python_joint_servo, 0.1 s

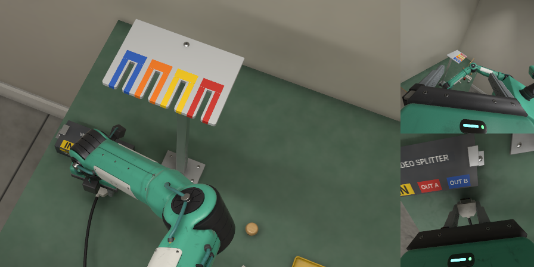R joints 76 3 -121 68 -92 55 68, 583 27 31, 0 0 -100, 4 -100 0, 39. L joints 69 57 -4 102 -54 86 3, 472 333 793, 29 -93 -22, -90 -34 27, 110. Torso joints 800. Camera 126 -340 1503, 41 13 -90, 37 -93 4
right.servo_j([1.325, 0.048, -2.119, 1.186, -1.612, 0.967, 1.184])
right.gripper.move(0.039)
left.servo_j([1.196, 0.988, -0.062, 1.777, -0.947, 1.501, 0.047])
left.gripper.move(0.110)
torso.move(0.800)

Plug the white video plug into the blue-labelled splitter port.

right.servo_j([1.324, 0.048, -2.119, 1.185, -1.613, 0.966, 1.185])
right.gripper.move(0.029)
